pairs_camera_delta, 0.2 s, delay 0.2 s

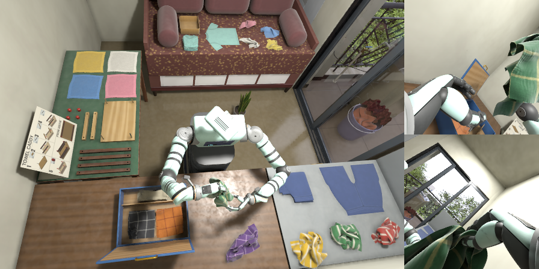R 91 243 993, 63 27 73, 76 -37 -53, 0, tips 13 30 106, 18 42 105, 3 42 106. L 145 362 1225, -94 -34 4, 32 -83 45, 41, tips 13 -12 105, 17 -66 106, 3 -66 105. Base. Camera 1580, 9 -45 -89

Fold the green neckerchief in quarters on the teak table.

R: position x=+0 y=+0 z=+0 thumb thumb_x=+2 thumb_y=+23 thumb_z=-9 index index_x=-2 index_y=-14 index_z=-7 middle middle_x=+1 middle_y=-9 middle_z=-5 | L: position x=-42 y=-19 z=+2 rotation rx=+0.0 ry=-1.3 rz=+2.2 grip=+1 thumb thumb_x=+0 thumb_y=+0 thumb_z=-1 index index_x=+0 index_y=+0 index_z=-1 middle middle_x=+0 middle_y=-1 middle_z=+0 | base forward=+0 left=+0 turn_left=+0.0
